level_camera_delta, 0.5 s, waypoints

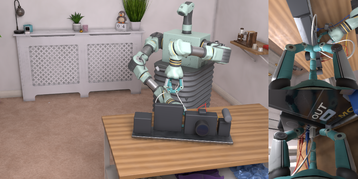R 310 806 1586, 47 28 -84, -1 95 31, 48, tips 0 -37 146, 24 15 146, -27 15 146. L 206 622 1560, -6 100 2, -18 -3 98, 0, tips 0 8 133, 6 -4 133, -6 -4 133. Base. Camera 854, 1 36 93, 100 -2 0

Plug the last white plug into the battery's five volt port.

R455471576523506491507t500501500i507504500m496503501 L494443538509490524513t500483486i480513479m521512478 B500500500
